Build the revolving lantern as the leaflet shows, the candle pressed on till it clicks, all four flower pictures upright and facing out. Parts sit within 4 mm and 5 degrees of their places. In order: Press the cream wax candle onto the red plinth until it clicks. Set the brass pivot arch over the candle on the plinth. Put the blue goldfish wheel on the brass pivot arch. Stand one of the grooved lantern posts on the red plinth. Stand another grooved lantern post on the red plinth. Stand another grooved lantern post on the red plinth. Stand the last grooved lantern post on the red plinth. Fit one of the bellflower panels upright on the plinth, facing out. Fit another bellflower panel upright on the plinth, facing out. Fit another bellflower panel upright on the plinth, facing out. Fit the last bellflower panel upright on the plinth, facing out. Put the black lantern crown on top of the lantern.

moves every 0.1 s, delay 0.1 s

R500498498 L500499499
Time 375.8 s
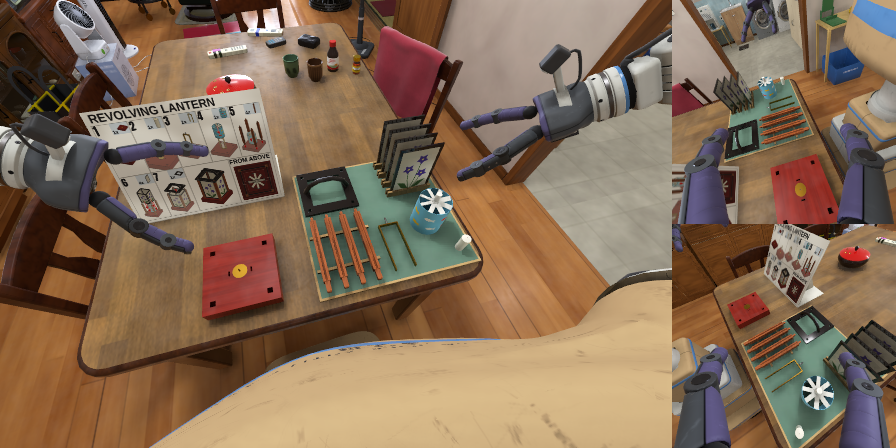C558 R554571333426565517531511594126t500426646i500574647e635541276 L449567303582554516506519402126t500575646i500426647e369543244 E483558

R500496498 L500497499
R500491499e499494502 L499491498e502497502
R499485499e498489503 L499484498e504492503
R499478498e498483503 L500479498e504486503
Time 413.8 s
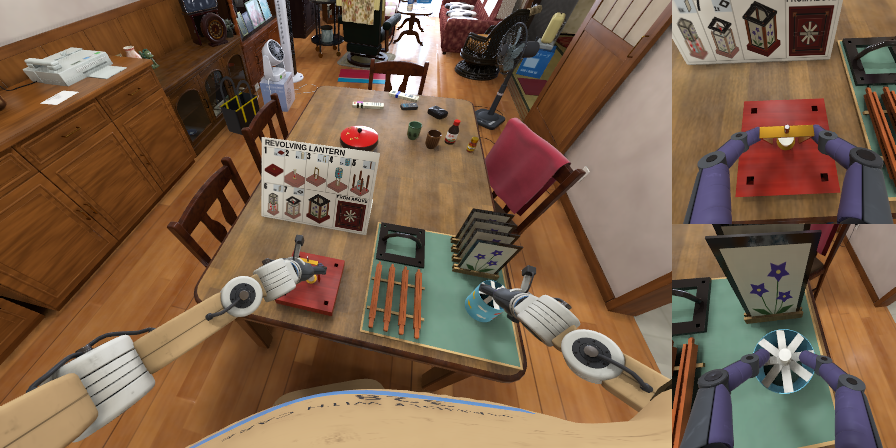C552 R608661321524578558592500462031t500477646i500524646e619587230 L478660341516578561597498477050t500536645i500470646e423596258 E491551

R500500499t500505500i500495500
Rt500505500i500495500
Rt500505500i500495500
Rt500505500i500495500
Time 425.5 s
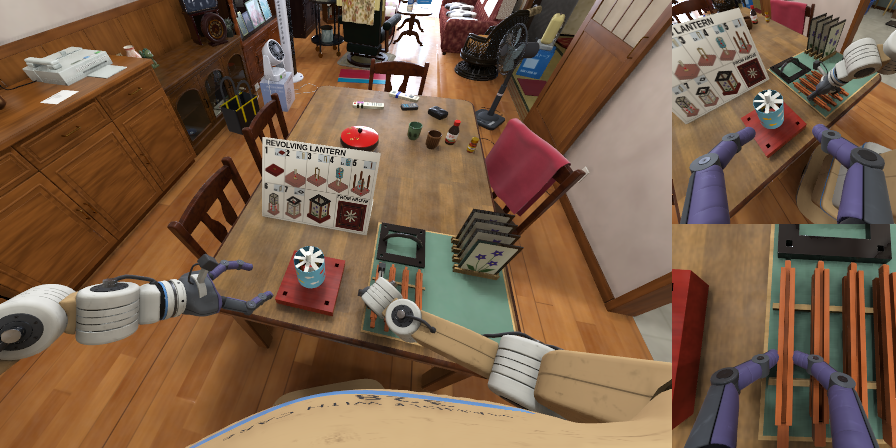C552 R530684328509591541598500479011t500487645i500515646e572605262 L458622308562562549564497423056t500536647i500464647e378582234 E491551

R504467505506489500500t500516492i500473487 L524503509488498484500t500486497i500521495
R506462507509481499500t500513494i500478490e538494504 L532507511484498478500t500494499i500508499
R507459507511475498500t500517492i500474487e546490505 L538512512481497474500t500486497i500518495
R505461504513470498500t500520490i500470484e547486503 L540518510480497472500t500506501i500492502
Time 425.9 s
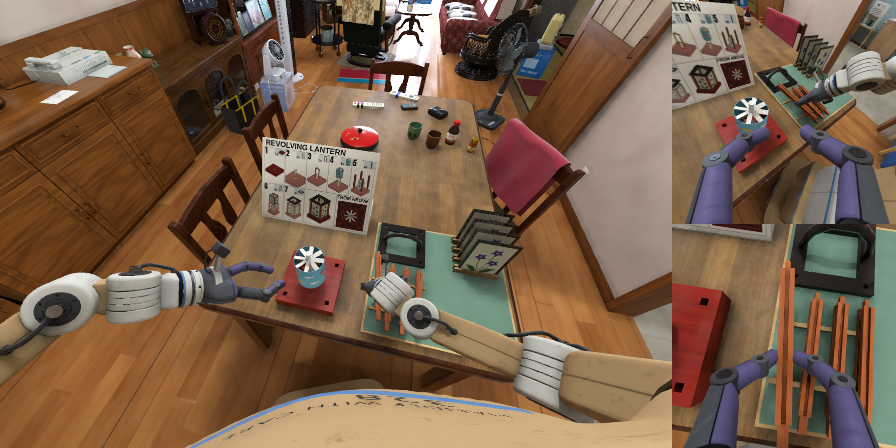C552 R531670331500586551600500500012t500487645i500515646e587602263 L470624313576551539561464429030t500525645i500478645e387589241 E491551

R503464499514467498500t500523488i500466481e546482501 L540523507481496471500
R500468491515465498500t500526486i500463477e545479500 L541526505482496472500
R497473484514465498500t500528484i500460474e542477499 L540527504483496475500
R495478476514465498500e538477498 L536523504486496479500
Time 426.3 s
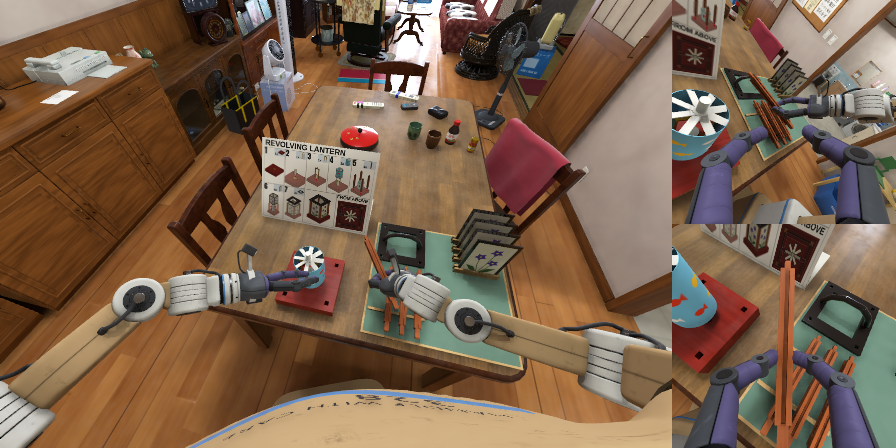C552 R531655330476575562589492545011t500487645i500515646e606594263 L487634316591526532540425447042t500530646i500471646e405597246 E491551

R494483471513466499500 L529518504490497485500
R493489469512469500500 L520511502494498492500
R494493471510474500500 L512505502
R495496477507481500500 L505502500
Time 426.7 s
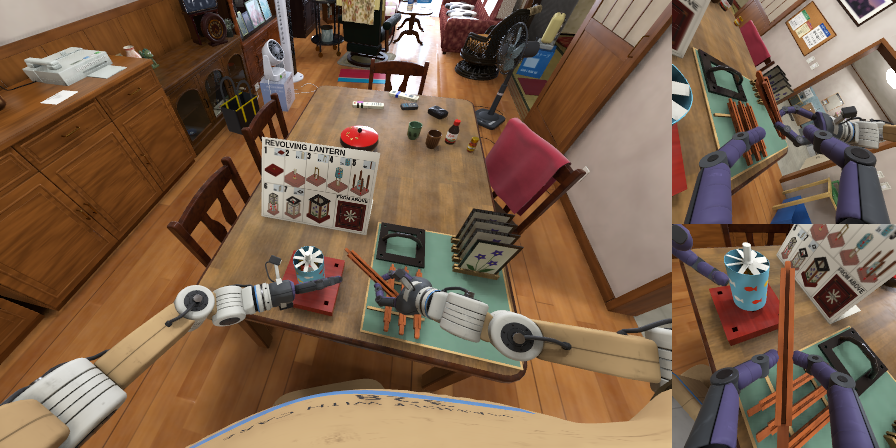C552 R528649318449565557560479577011t500487645i500515646e617586261 L498640318594512533525412459043t500531646i500471646e416598251 E491551

R496498485504488500500
R497499492t500525486i500462477
R499499497501498500500t500520490i500470484
R500498499500499500500t500514494i500478490
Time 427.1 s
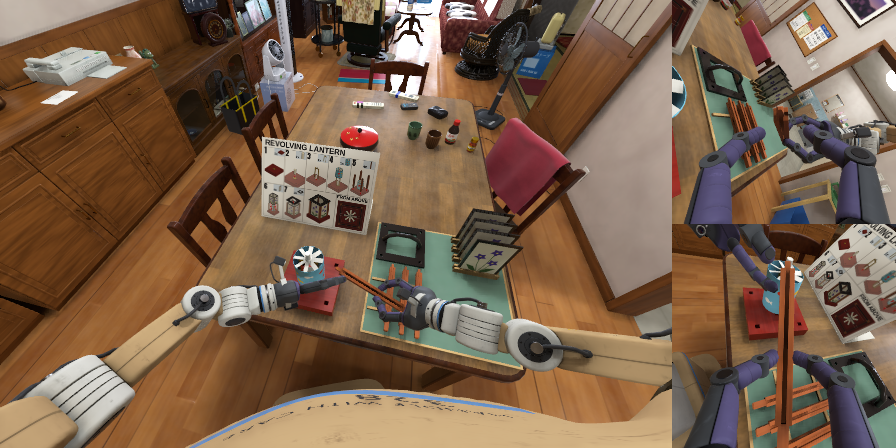C552 R526649313441562552548475584011t500487645i500515646e619584260 L499641318594512533526412459043t500531646i500471646e417598252 E491551

Rt500512495i500480491
hold
R499499499
hold
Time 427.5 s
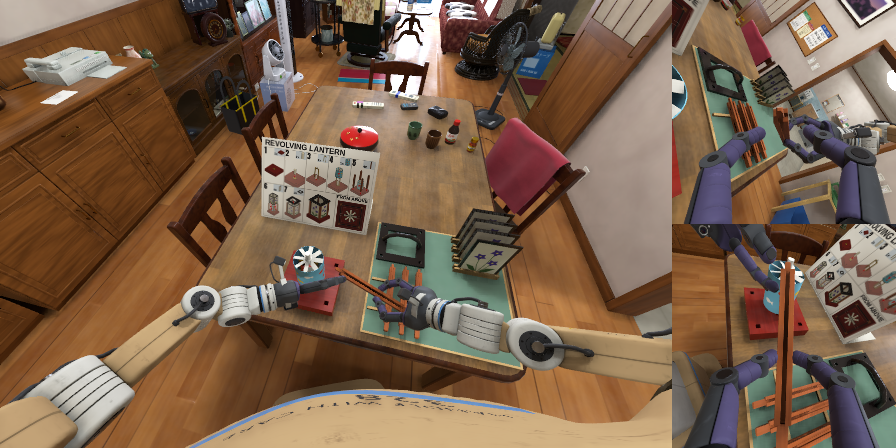C552 R527649313441562552547475584012t500486646i500515646e619584261 L499641318594513533526412459043t500531646i500471646e417598252 E491551

L498498499
hold
hold
hold
L504500501500500499500t500496500i500505500
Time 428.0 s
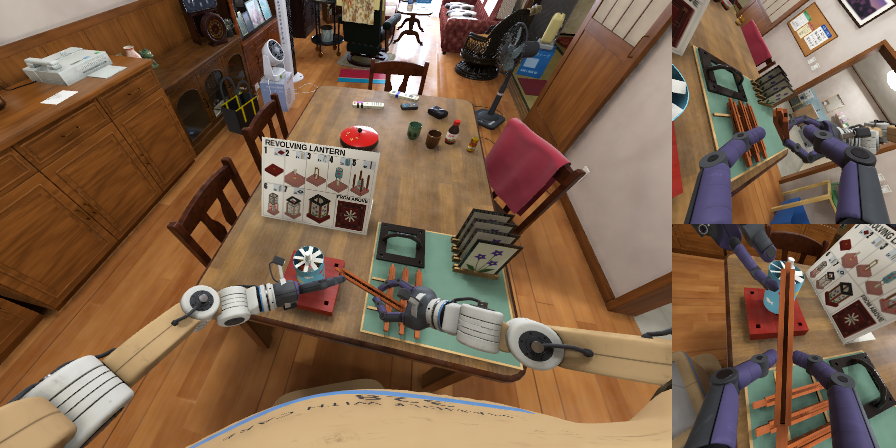C552 R527649313441562552547475584012t500486646i500515646e619584261 L499641318594513533526412459043t500531646i500471646e416598252 E491551

L510501503
L513501504499500498500t500496500i500505500
L514502504499501497500t500496500i500505500
L512501503t500496500i500505500
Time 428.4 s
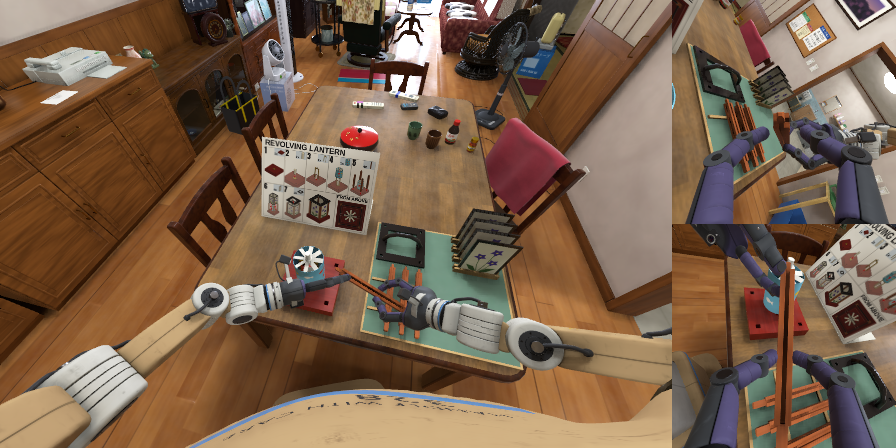C552 R527649313441562552547475584012t500486646i500515646e619584261 L504642320594510532523411460033t500525646i500476646e423596257 E491551

L508500502t500496500i500505500
Lt500496500i500505500
L500499499t500496500i500505500
Lt500496500i500505500
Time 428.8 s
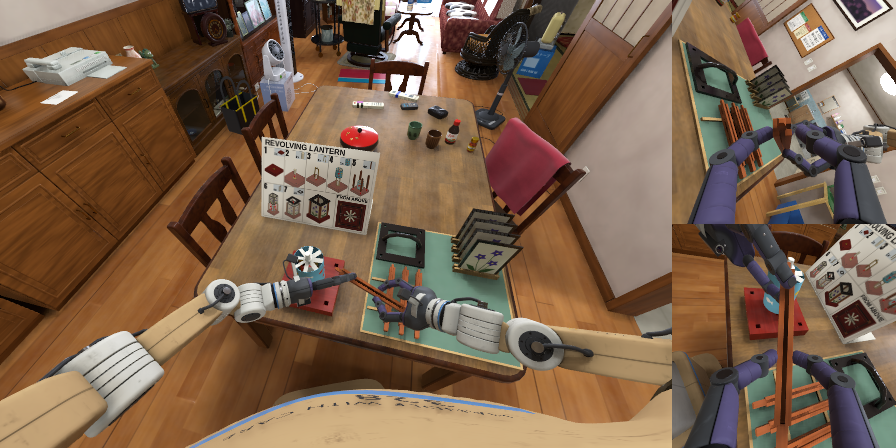C552 R526649313441562552547475584012t500486646i500515646e619584261 L506642321594509532522411460021t500520646i500482647e426595259 E491551

Lt500496500i500505500
Lt500496500i500505500
Lt500501500i500501500
Lt500490496i500516493
Lt500479490i500531482
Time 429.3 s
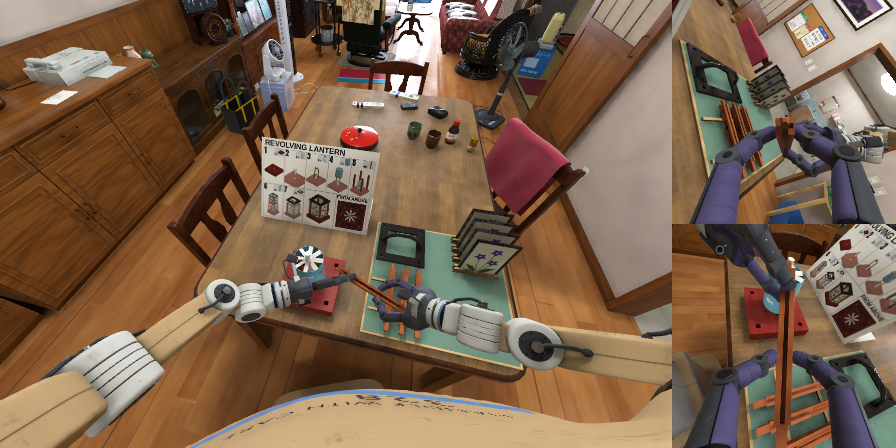C552 R527649313441562552547475584012t500486646i500515646e619584260 L506642321594510532523411460016t500518646i500486647e426595259 E491551

Lt500471484i500540473
hold
Lt500472485
hold
